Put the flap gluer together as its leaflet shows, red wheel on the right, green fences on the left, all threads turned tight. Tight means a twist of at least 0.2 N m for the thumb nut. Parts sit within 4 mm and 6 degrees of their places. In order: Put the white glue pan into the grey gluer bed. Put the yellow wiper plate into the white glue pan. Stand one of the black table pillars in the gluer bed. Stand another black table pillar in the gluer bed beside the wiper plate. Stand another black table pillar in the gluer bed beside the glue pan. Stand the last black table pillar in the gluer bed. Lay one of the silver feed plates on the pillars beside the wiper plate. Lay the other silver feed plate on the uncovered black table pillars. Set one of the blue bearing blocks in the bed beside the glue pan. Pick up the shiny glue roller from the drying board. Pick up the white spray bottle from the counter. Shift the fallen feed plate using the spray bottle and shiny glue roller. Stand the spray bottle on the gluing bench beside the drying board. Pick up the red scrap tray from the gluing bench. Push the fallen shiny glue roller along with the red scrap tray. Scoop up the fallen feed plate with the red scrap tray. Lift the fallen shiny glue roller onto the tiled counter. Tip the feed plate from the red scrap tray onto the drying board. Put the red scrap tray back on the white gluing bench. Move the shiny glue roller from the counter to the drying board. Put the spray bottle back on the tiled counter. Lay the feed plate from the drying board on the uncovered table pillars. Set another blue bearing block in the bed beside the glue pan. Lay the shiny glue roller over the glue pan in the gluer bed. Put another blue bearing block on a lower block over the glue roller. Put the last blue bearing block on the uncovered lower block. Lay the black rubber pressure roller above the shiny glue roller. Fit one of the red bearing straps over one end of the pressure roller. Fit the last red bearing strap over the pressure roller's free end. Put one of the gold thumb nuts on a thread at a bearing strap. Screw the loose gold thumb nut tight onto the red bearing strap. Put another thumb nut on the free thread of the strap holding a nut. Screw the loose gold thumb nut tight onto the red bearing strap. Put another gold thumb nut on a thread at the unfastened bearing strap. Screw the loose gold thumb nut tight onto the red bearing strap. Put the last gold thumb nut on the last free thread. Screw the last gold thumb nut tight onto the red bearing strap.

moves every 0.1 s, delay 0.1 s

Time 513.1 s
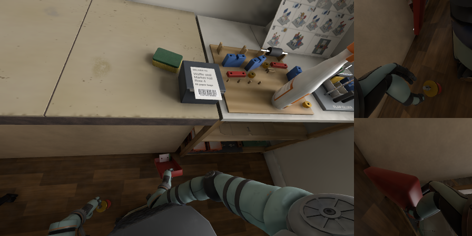C561 R531704264549586514503482598000t512530603i517543604m504542602e556614249 L438709224490596474466472410035t512485604i518437605m504437605e403601185 E478536

L500515501t501494499i500504499m500502499
L500517500t500501500i500499500m500501500
L500517500i500499500
L500515500
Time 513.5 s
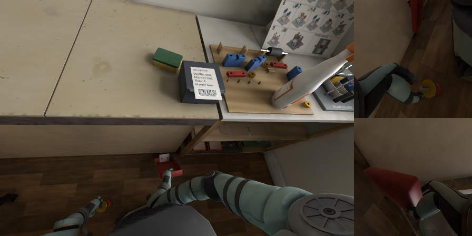C561 R531704264549586514503482598000t512530603i517543604m504542602e556614249 L438716225491596474467472410029t513481604i518440605m504438605e408605187 E478536

L500512500
L501510501
L501509500
L500508500
